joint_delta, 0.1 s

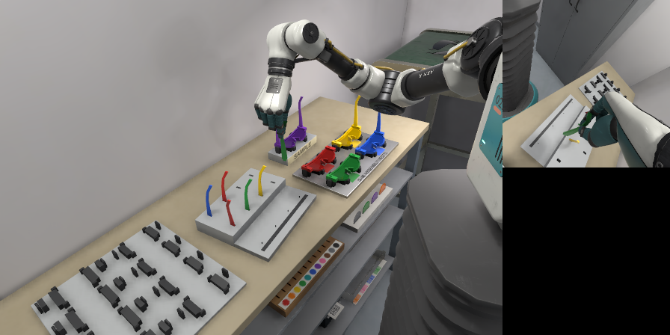R joints 25 51 117 89 -104 -36, 410 -306 257, -2 -7 -100, 28 96 -7, 0, tips 15 38 124, 17 52 126, 6 45 63, -10 42 56, -22 42 51. Torso joints 433. Base. Camera 339 481 697, 16 -81 -56, -99 -14 -9

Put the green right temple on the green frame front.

R495509501506509499501t501508498i502492497m500500500r500500500l500500500 B490480451
